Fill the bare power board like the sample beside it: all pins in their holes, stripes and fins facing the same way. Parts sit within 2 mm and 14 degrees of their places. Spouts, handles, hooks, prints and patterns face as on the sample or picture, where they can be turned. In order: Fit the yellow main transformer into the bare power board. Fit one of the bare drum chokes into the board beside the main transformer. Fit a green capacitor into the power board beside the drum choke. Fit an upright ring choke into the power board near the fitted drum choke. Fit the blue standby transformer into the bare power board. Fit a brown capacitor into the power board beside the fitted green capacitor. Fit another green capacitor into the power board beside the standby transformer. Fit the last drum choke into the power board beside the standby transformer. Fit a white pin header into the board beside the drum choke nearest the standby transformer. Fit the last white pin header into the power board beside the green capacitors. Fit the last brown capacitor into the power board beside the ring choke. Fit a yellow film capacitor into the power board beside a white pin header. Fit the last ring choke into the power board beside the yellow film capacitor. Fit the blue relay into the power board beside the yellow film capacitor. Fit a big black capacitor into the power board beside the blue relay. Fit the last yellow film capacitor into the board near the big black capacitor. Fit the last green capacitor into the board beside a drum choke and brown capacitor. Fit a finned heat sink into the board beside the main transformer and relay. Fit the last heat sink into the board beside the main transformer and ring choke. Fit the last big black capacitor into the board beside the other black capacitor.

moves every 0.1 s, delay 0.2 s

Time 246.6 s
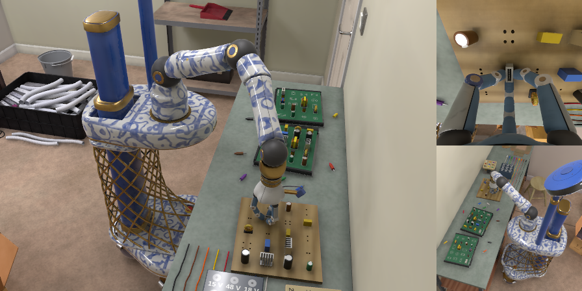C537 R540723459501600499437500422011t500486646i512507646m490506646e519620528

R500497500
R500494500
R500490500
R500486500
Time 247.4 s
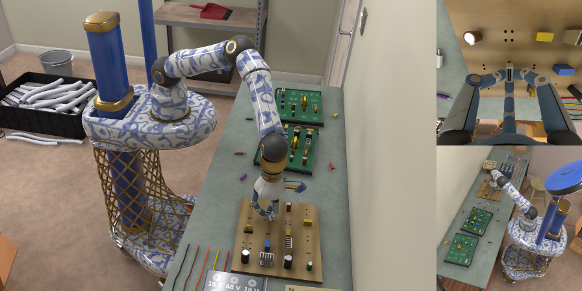C537 R540717459501600499438500422011t500486646i512507646m490506646e518617529

R508484545
R509490552501500500500
R510495554e500479539
R510497554501500500500e499482539
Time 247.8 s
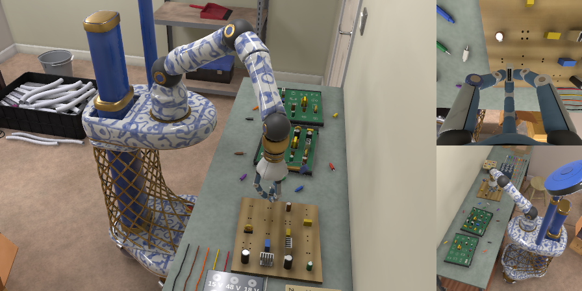C537 R543708471501600499438500422011t500486646i512507646m490506646e517607539

R511498554
R510498554
R510498555i492494495m508495496
R510499555501500499500
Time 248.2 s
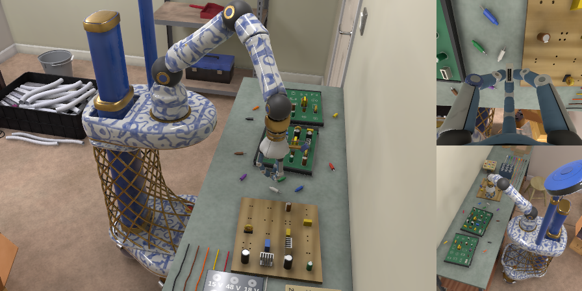C537 R547706493502600499438500422011t500486646i512507646m490506646e516599555

R510499554
R510499553
R510499554
R510499555
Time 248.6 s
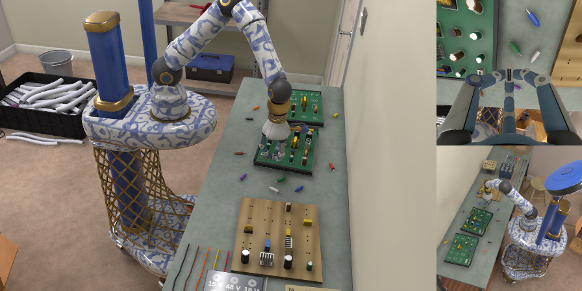C537 R551706516503600500438501422010t500486646i512507646m490506646e512593569

R510499554
R510499553500500499500e490497530
R510499553
R510498554
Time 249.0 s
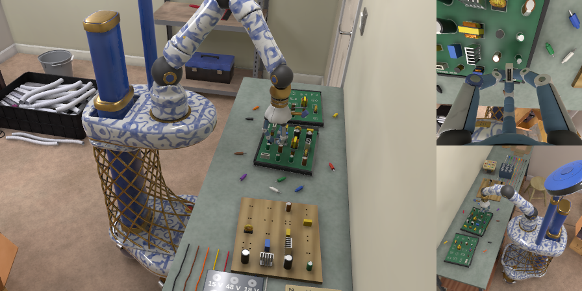C537 R556705539503600500438501422010t500486646i512507646m490506646e508590581

R510499554
R510499554
R510499554501500499500
R510499554
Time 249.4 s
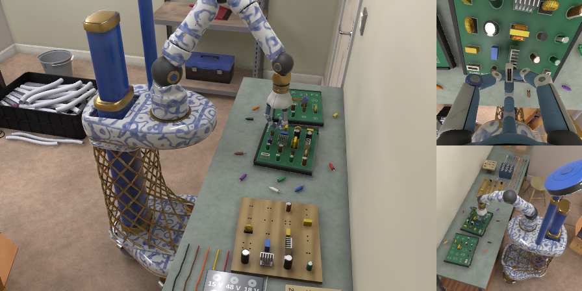C537 R560705562504600499438502422010t500486646i512507646m490506646e504590593

R510500554
R510502554
R510504553
R510508549500500499500m507495496
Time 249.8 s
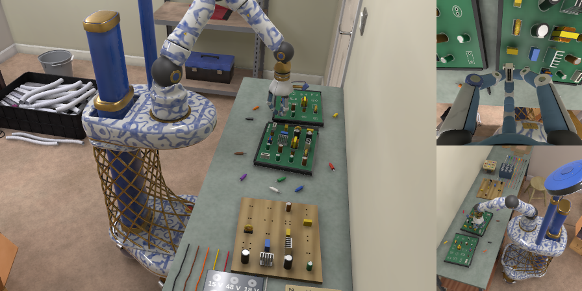C537 R564705585504600500438503422010t500486646i512507646m490506646e500591604

R508515538
R505522525501500499500
R502523511
R500520503
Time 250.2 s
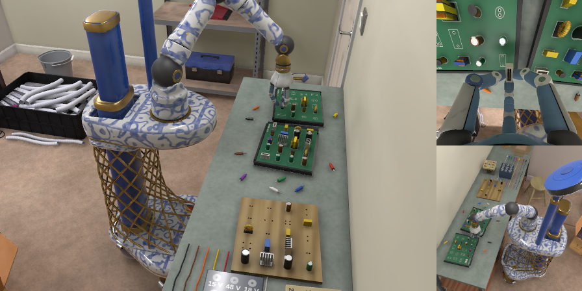C537 R568708605505600499438502422010t500486646i512507646m489506646e500597613

R500513500
R500508499e502505503
R500503499
hold
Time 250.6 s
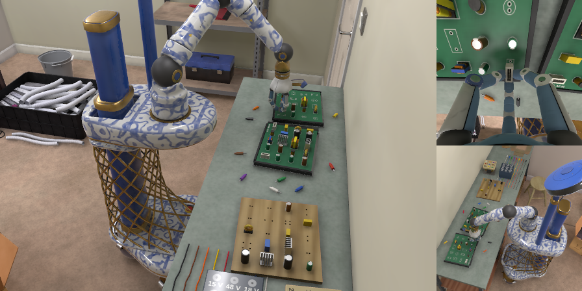C537 R568717608505600500437503422010t500486646i512507646m489505646e503601615

R500500500
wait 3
R500501499
R500503499500499500500
R500504499500499501500
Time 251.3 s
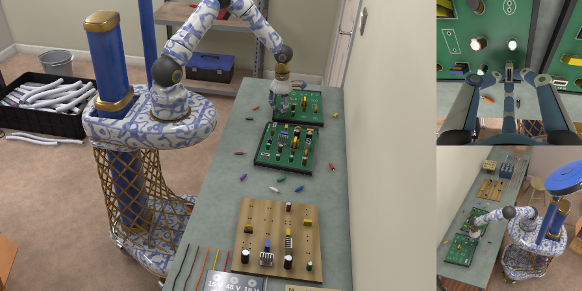C537 R569718608505600500437504422010t500486646i512507646m489505646e504602616

R500504499
R500504499
R500504500
R500503500
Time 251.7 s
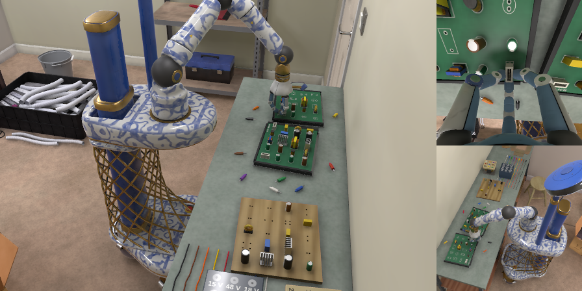C537 R569719607504600500438503421010t500486646i512507646m489505646e505603616

R500503500
R500504500
R500504500
R500504500
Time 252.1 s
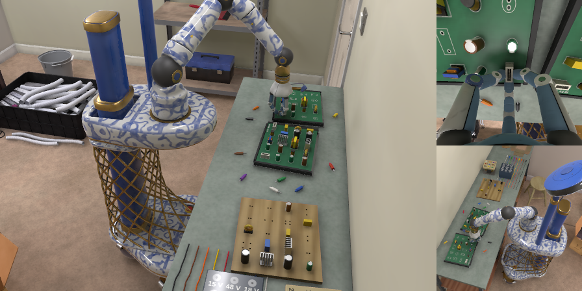C537 R569721607504600500438503421010t500486646i512507646m489505646e505604616

R500500500
hold
hold
hold
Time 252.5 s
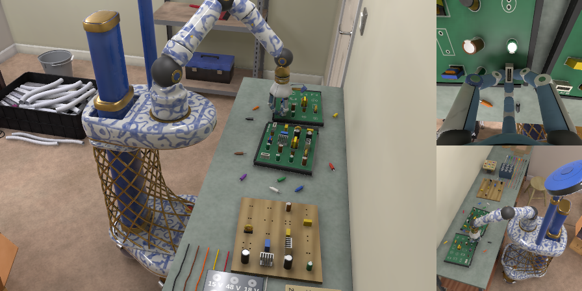C537 R569721607505600501438503422010t500486646i512507646m490505646e506604616

hold
Rt500508496m506496497
Rt500504498i496497498m503498498
Rt500499500i499500500m501500500
Ri501500500m499500500
Rt500499500i501501500m499501500
R500500500t500498500i502501500m498501500
Rt500497500i502501500m498501500
Ri502501500m498501500
Rm497502500
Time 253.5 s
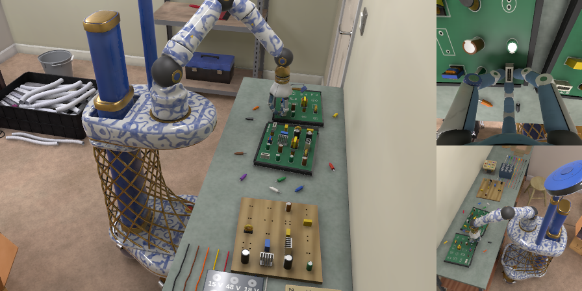C537 R569721607504600501438503422015t500484646i514508646m487507646e506604616

R500499499t500499500m497502500
R500498499
R499497500
hold
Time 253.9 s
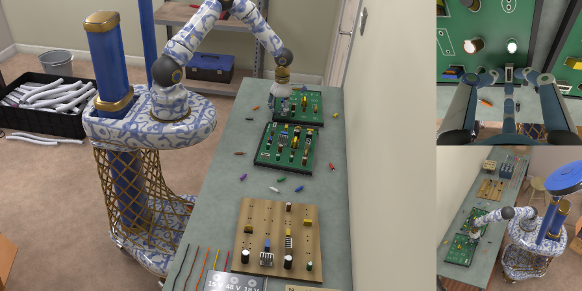C537 R569721607504600501438503422020t500481646i516509646m484508646e506604616

R500499500
Rm500501500
hold
hold
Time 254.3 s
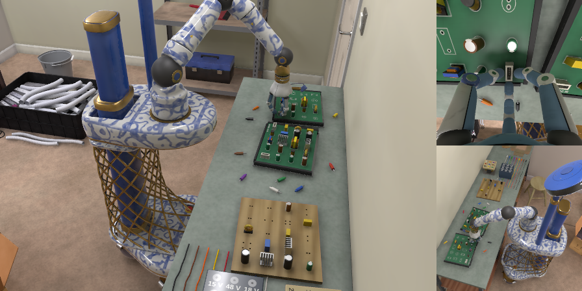C537 R568720607504600501438503422021t500481646i516509646m484509646e505604616

R500496500
R500491500
R500484500
R499479497500499500500t500498500i502501500m498501500
R499476487500495500500
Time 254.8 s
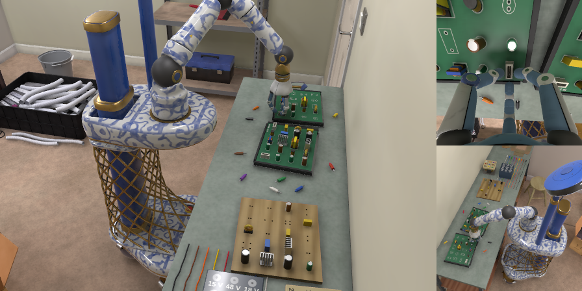C537 R569718607505600501438503422021t500481646i516509646m484510646e505603616

R498476474500491500500
R498482461500490501500
R497490453500489501500
R497495448499489500500
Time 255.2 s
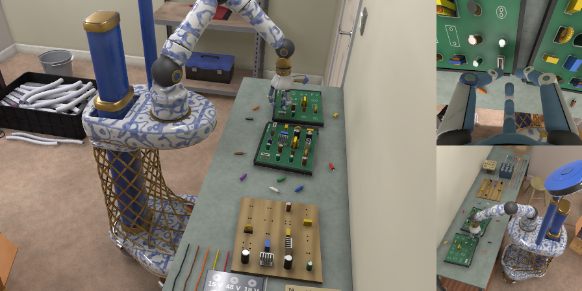C537 R568708600505600501445504417025t500479646i517510646m482511646e501597611

R496497447499489500500
R496498448499489501500
R496499448499489501500
R497499448499489500500
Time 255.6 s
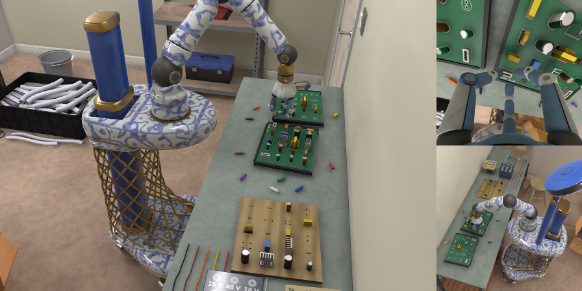C537 R566706579504600501459503409025t500479646i518510646m482511646e504592599

R496499448500489500500
R496499447500489501500
R497500447499490501500
R497500448499490500500e510505476
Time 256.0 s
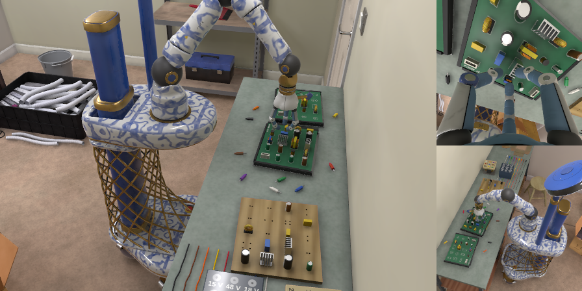C537 R565706557503600501474502403025t500479646i518510646m482511646e508591587

R496500448499489500500
R496499448499489500500
R497499448499489500500
R497500449500489500500
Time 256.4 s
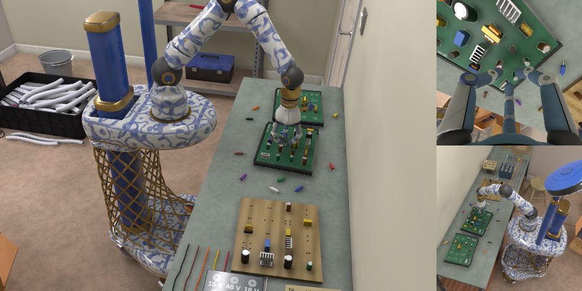C537 R563706535502600501489501401025t500479646i518510646m482511646e512593576

R496500448500489500500
R496499448499489500500
R496499448499490500500
R497500448499490500500
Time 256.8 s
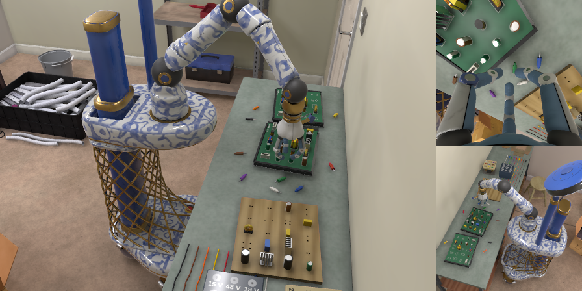C537 R562706513502600501506501400025t500479646i518510646m482511646e515596563

R497501448499489500500
R496503448499489500500
R496504449500489500500
R497506454500489500500
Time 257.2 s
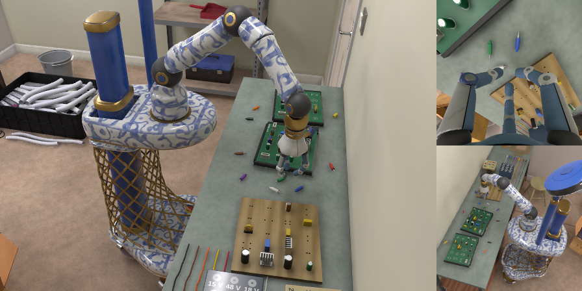C537 R560706491501600501521501402025t500479646i518510646m482511646e517602549

R498508462499489500500
R498511474499489500500
R499512484499489500500
R500510493499490500500
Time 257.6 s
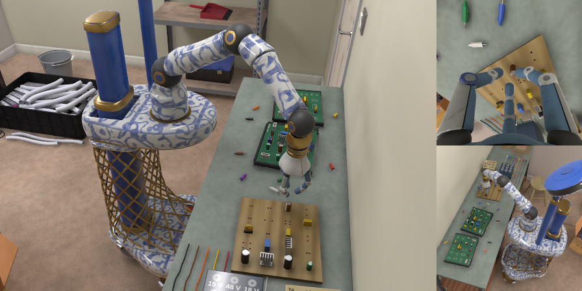C537 R559709473500600501536501407025t500479646i518510646m482511646e518611535

R500507498500491500500
hold
R500502501500498500500
hold
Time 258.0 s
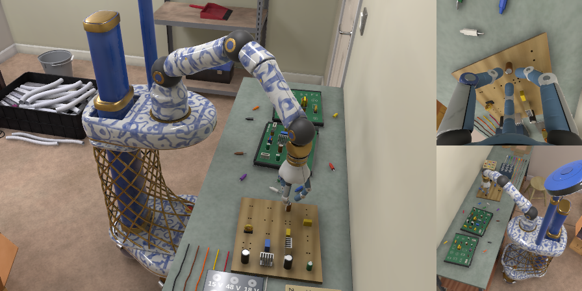C537 R559713470500600501549501413025t500479646i518510646m482511646e518615531

hold
hold
R500503500
R500507500499501500500
R500510500
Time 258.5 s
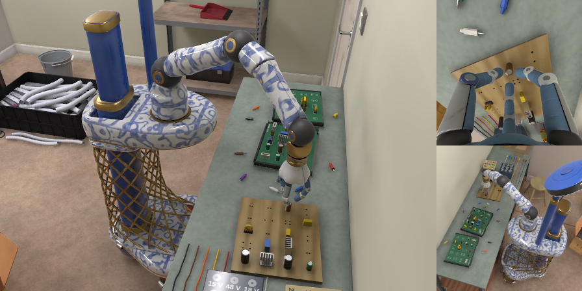C537 R559713470500600501550500413025t500479646i518510646m482511646e518615531

R500509500
R500509500
R500509500
R500507500
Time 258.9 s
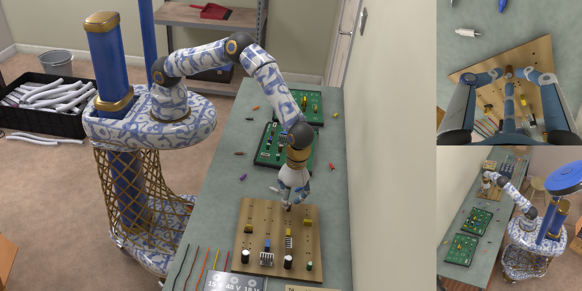C537 R559717470500600500549500413025t500479646i518510646m482511646e519616530

R499504500
hold
R500500500
Rt500502500i499499500m502499500
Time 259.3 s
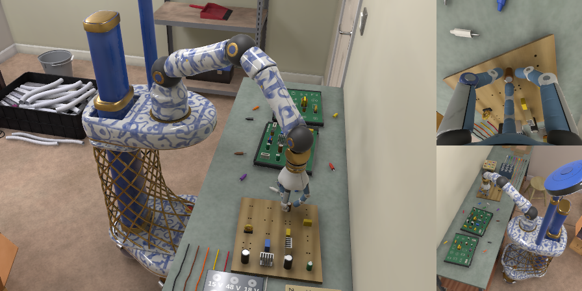C537 R559720470500600500549500413025t500479646i518510646m482511646e519618530

R500500500t500505500i497498500m504498500
hold
Rt500505500i496498500m504498500
Rt500505500i496498500m504497500
Rt500505500m504497500
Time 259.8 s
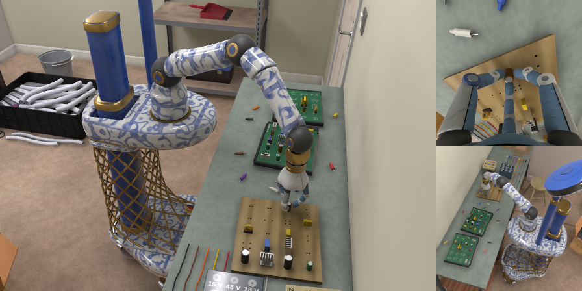C537 R559720470500600500549500413019t500483646i516509646m485509646e519618530

Rt500501499i499500499m501499499
Rt500504497i495497497m505497496
Rt500507496i491495495m509494494
hold
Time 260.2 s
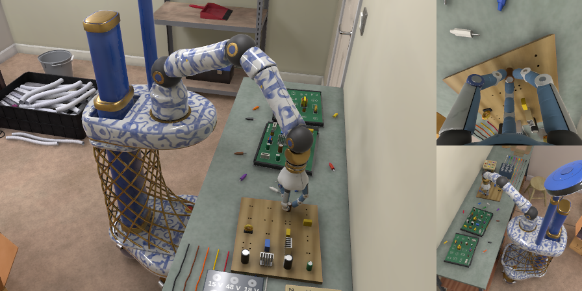C537 R559720470500600500549500413014t500486647i514508647m487508647e519618530

Ri491495496
Rm509495496
Ri492495496
hold
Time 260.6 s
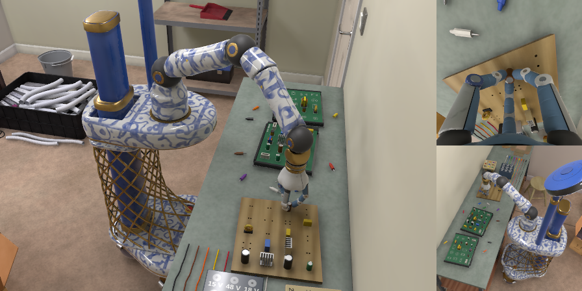C537 R559720470500600500549500413013t500487646i513507646m487507646e519618530

hold
R500497500
R500494500
R500490500e501497504
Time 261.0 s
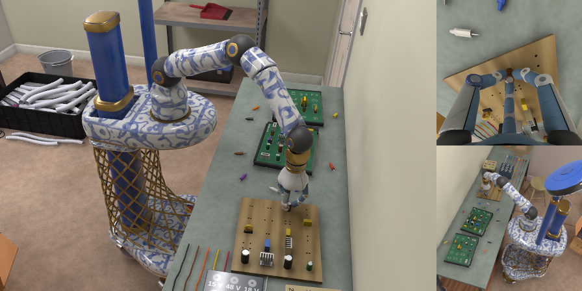C537 R559720470500600500549500413012t500487646i513507646m488507646e519618530

R500487500
R500479500
R501473503
R506473516500501500500
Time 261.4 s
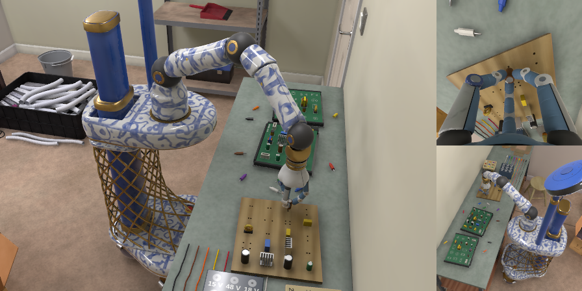C537 R559716470500600500549500413012t500487646i513507646m488507646e519616531

R511478532500503500500
R516484544500503500500
R517490549501503500500
R518495551501503500500
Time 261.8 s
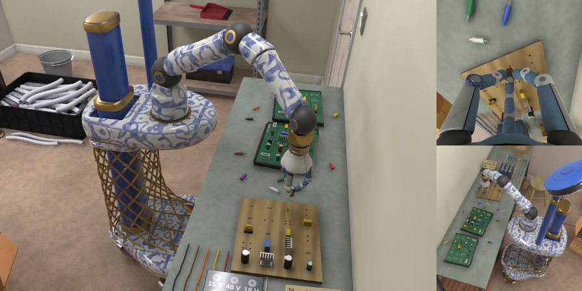C537 R561706477500600499547499412012t500487646i513507646m488507646e518609537

R518496551500503500500
R519497552500503500500
R518498551501503500500
R518499551501504500500
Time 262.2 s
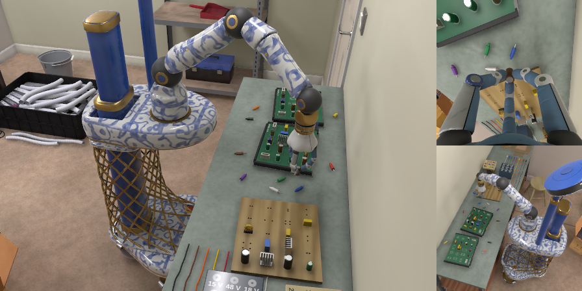C537 R569703498501600500543499410012t500487646i513507646m488507646e518603550

R518499551501504500500
R519498552501503500500e503499530
R518498551500503500500
R518499551500503500500
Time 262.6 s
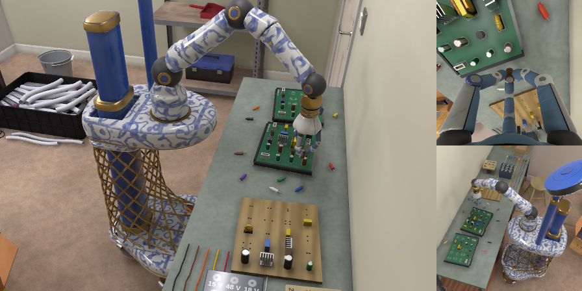C537 R577702519501600500539500408012t500487646i513507646m488507646e519600562

R518499551501503500500
R519499551501503500500
R519499551500503499500
R519499552500503499500
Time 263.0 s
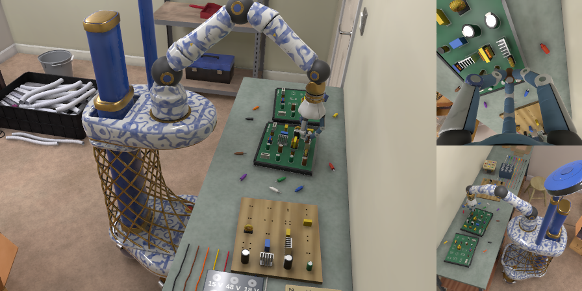C537 R584702541501600500534500406012t500487646i513507646m488507646e520601574

R518498551501503499500
R518498551501503500500
R518499551500503500500
R519500552500503499500
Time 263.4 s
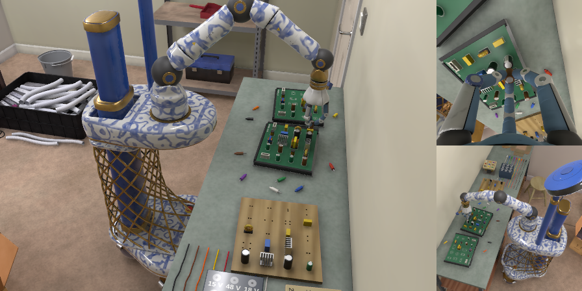C537 R592701562502600501530500405012t500487646i513507646m488507646e521603584

R519502551501503499500
R518504550501503499500
R517507548501503500500
R513514538500503499500
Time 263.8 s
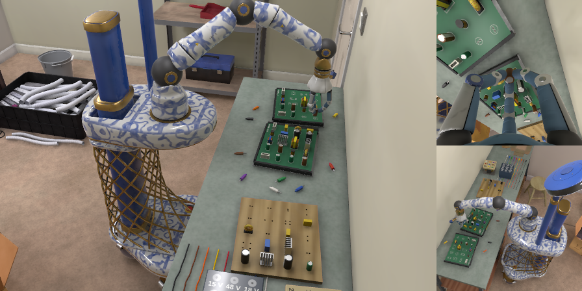C537 R600701584502600501526500403012t500487646i513507646m488507646e523609593

R509521525500503499500
R505522512
R502519504501501500500
R500513500
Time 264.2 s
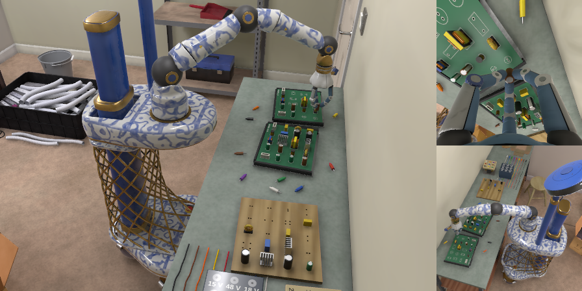C537 R606707600502600500521500402012t500487646i513507646m488507646e527619599

R499508499
R500503499500500499500
R500501500
hold
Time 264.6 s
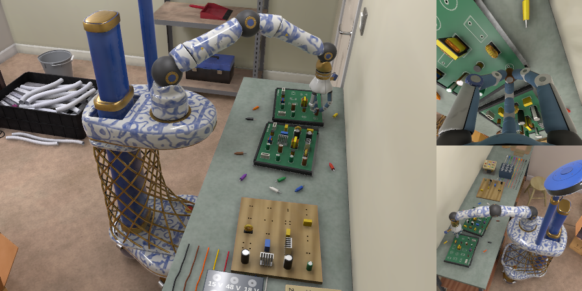C537 R606713601502600501520501402012t500487646i513507646m488507646e528622599

hold
hold
R500501499
R499502500499501501500
R499504500
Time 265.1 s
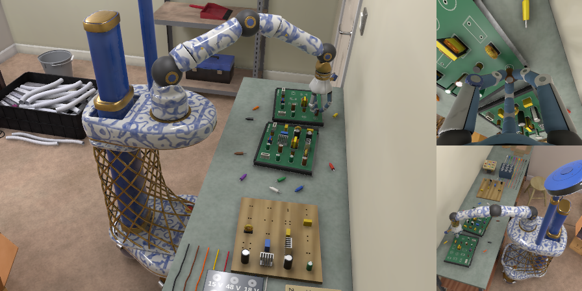C537 R606713601503600501520501402012t500487646i513507646m488507646e528622599

R499504500
R500504500
R500505500
R500505500
